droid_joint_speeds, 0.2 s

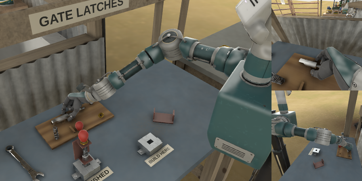R joints 84 13 -118 70 34 -30 131, 699 90 24, 16 57 -80, 96 -27 0, 22, tips 16 21 125, 16 72 126, 6 44 75, -10 40 66, -22 39 60. Torso joints 723. Base. Camera 15 666 837, 41 -68 -61, -84 -55 5

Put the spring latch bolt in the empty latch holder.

[0.01, 0.01, 0.00, 0.02, 0.00, -0.01, 0.00, 0.82, -0.001, 0.018, 0.000, -0.002, -0.024, 0.000, 0.000, 0.000, 0.000, 0.000, 0.000, 0.000, 0.000, 0.000, 0.000, 0.000, 0.000, 0.000, 0.00]
